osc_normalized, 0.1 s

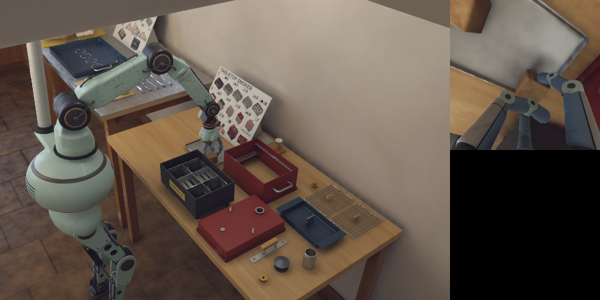R 553 -85 44, 1 0 -100, -4 -100 0, 47, tips 0 28 102, 29 16 147, -30 16 148. Base. Camera -436 -1523 1301, 49 65 -58, 81 -59 2

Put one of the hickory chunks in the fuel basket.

[0.000, 0.000, 0.000, 0.000, 0.000, 0.000, 0.56, 0.000, 0.000, 0.000, -0.013, 0.007, -0.001, 0.010, 0.005, 0.000, 0.000, 0.000, 0.000]
